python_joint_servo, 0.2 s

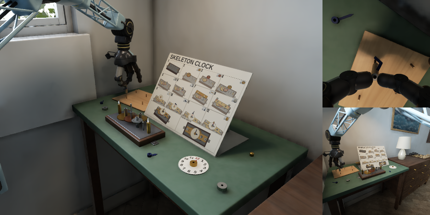R joints -18 55 -7 62 6 63 -3, 898 215 86, 0 0 -100, 97 23 0, 6, tips 0 -18 159, 30 97 175, 0 12 160, -30 96 175. Torso joints 460. Base. Camera 19 -659 494, 74 54 -40, 59 -80 0
arm.servo_j([-0.311, 0.959, -0.122, 1.083, 0.112, 1.101, -0.046])
arm.gripper.move(0.006)
arm.move_thumb(0.000, -0.018, 0.159)
arm.move_index(0.030, 0.097, 0.175)
arm.move_middle(0.000, 0.012, 0.160)
arm.move_ring(-0.030, 0.096, 0.175)
torso.move(0.460)
base.move(0.000, 0.000, 0.000)

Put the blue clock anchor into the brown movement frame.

arm.servo_j([-0.311, 0.953, -0.122, 1.080, 0.111, 1.113, -0.046])
arm.gripper.move(0.000)
arm.move_thumb(0.000, -0.010, 0.154)
arm.move_index(0.030, 0.095, 0.176)
arm.move_middle(0.000, 0.000, 0.154)
